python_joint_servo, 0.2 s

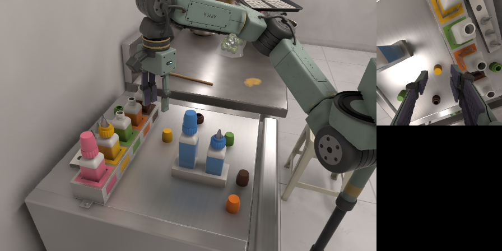R joints 56 113 -72 95 -65 104 -19, 699 -26 148, 0 0 -100, 91 -42 0, 44. Torso joints 571. Base. Camera 466 581 538, 19 -79 -58, -96 -26 5
arm.servo_j([0.978, 1.967, -1.253, 1.664, -1.133, 1.821, -0.329])
arm.gripper.move(0.044)
torso.move(0.571)
base.move(0.000, 0.000, 0.000)

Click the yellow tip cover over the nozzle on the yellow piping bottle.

arm.servo_j([1.057, 1.906, -1.249, 1.758, -1.170, 1.801, -0.429])
